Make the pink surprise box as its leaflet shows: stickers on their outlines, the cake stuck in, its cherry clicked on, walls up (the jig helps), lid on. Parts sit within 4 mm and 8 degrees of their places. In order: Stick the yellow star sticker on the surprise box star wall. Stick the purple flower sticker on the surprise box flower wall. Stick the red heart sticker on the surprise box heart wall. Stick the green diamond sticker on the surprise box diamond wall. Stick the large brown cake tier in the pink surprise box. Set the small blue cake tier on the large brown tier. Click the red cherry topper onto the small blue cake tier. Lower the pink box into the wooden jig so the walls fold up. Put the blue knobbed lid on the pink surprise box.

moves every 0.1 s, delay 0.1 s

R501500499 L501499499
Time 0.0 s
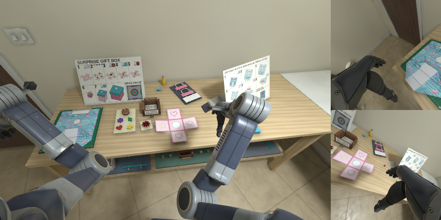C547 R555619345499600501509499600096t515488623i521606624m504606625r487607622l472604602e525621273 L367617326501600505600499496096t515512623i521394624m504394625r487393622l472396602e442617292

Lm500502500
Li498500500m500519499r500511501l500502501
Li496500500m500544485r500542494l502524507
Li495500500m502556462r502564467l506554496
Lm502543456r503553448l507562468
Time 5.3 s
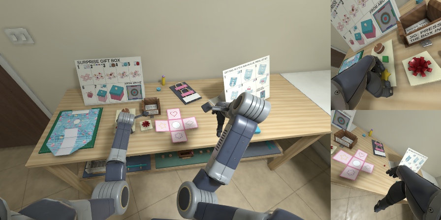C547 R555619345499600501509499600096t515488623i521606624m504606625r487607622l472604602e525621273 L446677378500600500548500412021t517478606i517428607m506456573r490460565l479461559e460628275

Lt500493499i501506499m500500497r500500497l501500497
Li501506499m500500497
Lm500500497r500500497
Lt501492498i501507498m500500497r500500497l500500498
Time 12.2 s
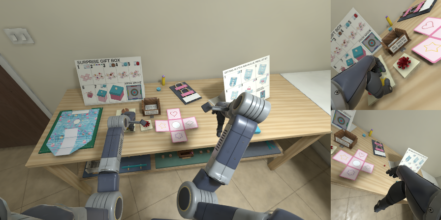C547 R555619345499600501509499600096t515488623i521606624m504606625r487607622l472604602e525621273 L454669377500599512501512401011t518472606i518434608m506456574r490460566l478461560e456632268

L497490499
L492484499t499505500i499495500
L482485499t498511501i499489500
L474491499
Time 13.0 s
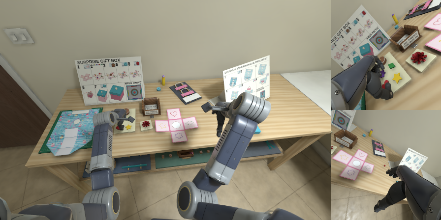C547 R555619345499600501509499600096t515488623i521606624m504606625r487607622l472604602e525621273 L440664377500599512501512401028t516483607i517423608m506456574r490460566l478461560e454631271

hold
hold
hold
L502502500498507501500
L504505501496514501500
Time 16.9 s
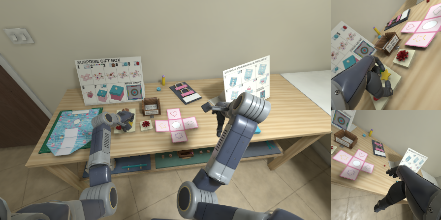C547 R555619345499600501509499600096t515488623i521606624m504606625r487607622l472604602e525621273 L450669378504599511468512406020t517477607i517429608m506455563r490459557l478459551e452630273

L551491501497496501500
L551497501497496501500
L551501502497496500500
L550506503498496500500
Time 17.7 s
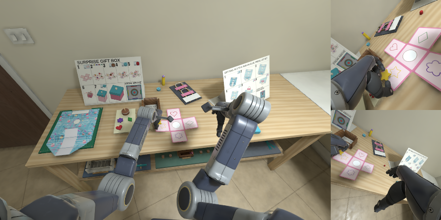C547 R555619345499600501509499600096t515488623i521606624m504606625r487607622l472604602e525621273 L491670381500600501481501402020t517477607i517429608m506455563r490457556l478458551e465625280

L504503500
L500500499
hold
hold
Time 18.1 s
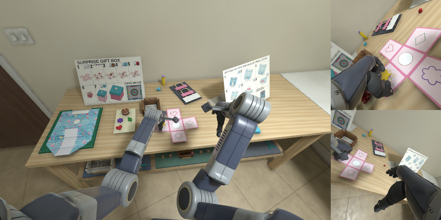C547 R555619344499600501509499600096t515488623i521606624m504606625r487607622l472604602e525621273 L496673383500600501483501402020t517477607i517429608m506455563r490457556l478458551e467623282

L500505499
L499510499
L499511499500501500500
L500509499
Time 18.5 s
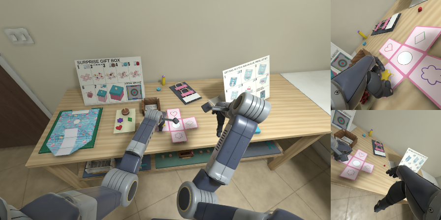C547 R555619344499600501509499600096t515488623i521606624m504606625r487607622l472604602e525621273 L495676383500600501483501402020t517477607i517429608m506455563r490457556l478458551e466623282

L500507499500500500500
L500505499
hold
Lt500494498i501506498
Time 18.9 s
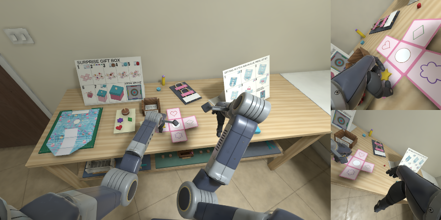C547 R555619344499600501509499600096t515488623i521606624m504606625r487607622l472604602e525621273 L496679383500600500482500402020t517477607i517429608m506455563r490457556l478458551e466623282

Lt500498499i500502499
Lt500501500i500499500
Lt500502500i500498500
Lt500504500i500496500
Lt499504500
hold
Li499498500
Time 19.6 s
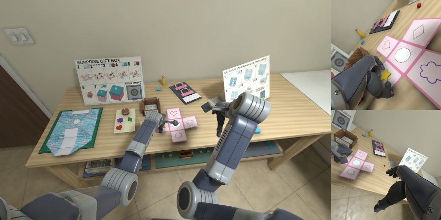C547 R555619345499600501509499600096t515488623i521606624m504606625r487607622l472604602e525621273 L496679383500600500482500402025t517481607i517426607m506455563r490457556l478458551e466623282

hold
hold
L500492501i500499501
L500485504
L501487512m500501503r500501502l500501501
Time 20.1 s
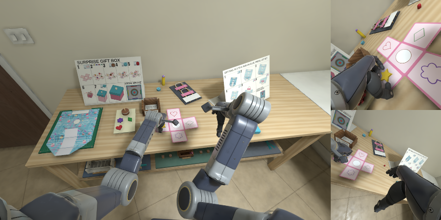C547 R555619345499600501509499600096t515488623i521606624m504606625r487607622l472604602e525621273 L496677383500600500482500402028t516482607i516424608m506455563r490457556l478458551e466623282

L503495518i500501500m500501507r500501504l501503503
L503503516m500502507r500503505l501503504
L502507509t500499500m500500506r500501506l501501505
L500508503m500500505l500500504
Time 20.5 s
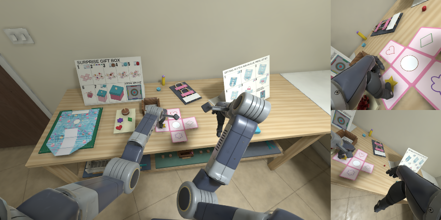C547 R555619344499600501509499600096t515488623i521606624m504606625r487607622l472604602e525621273 L496677390500600500482500402027t516482607i516424608m506457570r490459560l479461554e468618289

L500506500r500500504l500500503
L500504498
L499502498l500500502
L499494498r500500501
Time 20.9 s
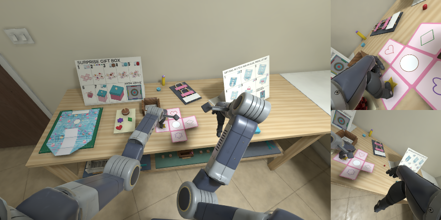C547 R555619345499600501509499600096t515488623i521606624m504606625r487607622l472604602e525621273 L497678391500600501482501402025t516481606i516425608m506457574r490460565l478461558e468617291

L499485499t500501501
L500485499t500501500
Ll501500500
hold
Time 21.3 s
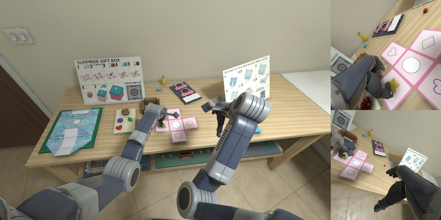C547 R555619344499600501509499600096t515488623i521606624m504606625r487607622l472604602e525621273 L496674390500600500482500402026t516482607i516425608m506457574r490460566l478461559e468617290

hold
L490491498501494497500
L479483497502488494500
L470482496502484493500
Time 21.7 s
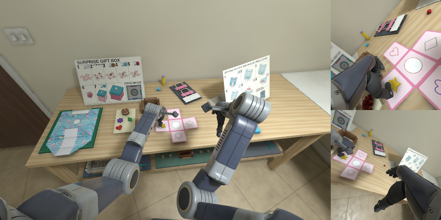C547 R555619344499600501509499600096t515488623i521606624m504606625r487607622l472604602e524621273 L494672390503600502488502401026t516482606i516425608m506457574r490460566l479461559e467618288

L465485496502483493500
L461489496502483492500
L459491497502483492500
L457494498502483493500
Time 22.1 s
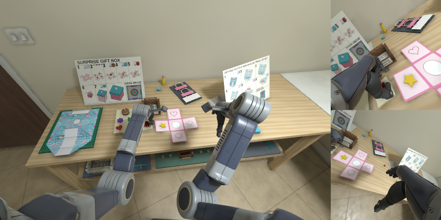C547 R555619344499600501509499600096t515488623i521606624m504606625r487607622l472604602e525621273 L479666389514599507514505401026t516482606i516425608m506457574r490460566l479461559e464624282

L455496498502483493500e496505493
L454498499502483492500
L453500499503483492500
L452502499503483493500
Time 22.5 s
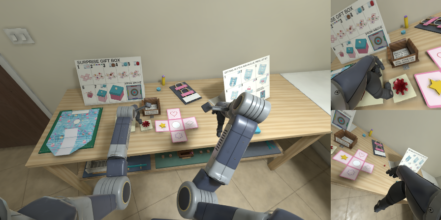C547 R555619345499600501509499600096t515488623i521606624m504606625r487607622l472604602e525621273 L459664388522596515539506408026t516482606i516425608m506457574r490460566l479461559e461627278

L452505499502483493500
L454506499502483493500
L456507499502483493500
L459508499502483493500
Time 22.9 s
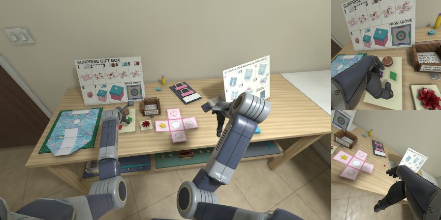C547 R555619345499600501509499600096t515488623i521606624m504606625r487607622l472604602e525621273 L439667388528593525562503421026t516482606i516425608m506457574r490460566l479461559e458628277

L465507500503485494500
L480504500502491496500
L494501499
hold
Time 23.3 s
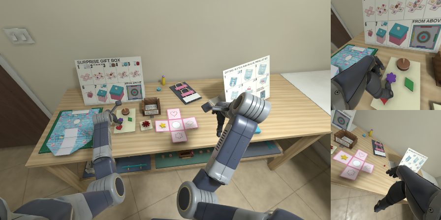C547 R555619345499600501509499600096t515488623i521606624m504606625r487607622l472604602e525621273 L427669389530590533575499434026t516482606i516425608m506457574r490460566l479461559e456627279

hold
hold
hold
L505507504500500501500
L510515509
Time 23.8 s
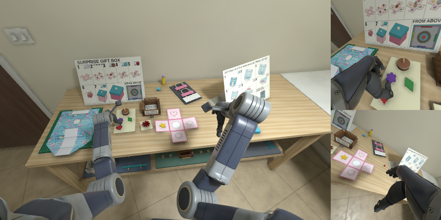C547 R555619345499600501509499600096t515488623i521606624m504606625r487607622l472604602e525621273 L427669388530590533575500434026t516482606i516425608m506457574r490460566l479461559e456627279

L509516507
L504513503
L501507500
hold
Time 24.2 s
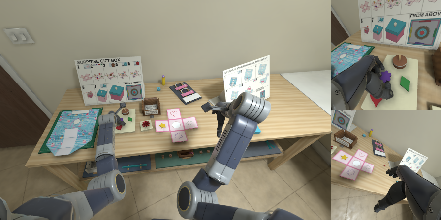C547 R555619344499600501509499600096t515488623i521606624m504606625r487607622l472604602e525621273 L430676391529590533575500434026t516482606i516425608m506457574r490460566l479461559e456626281

Li500499500
Lt500496500i500504500
Lt501490500i500505500
Lt501492500
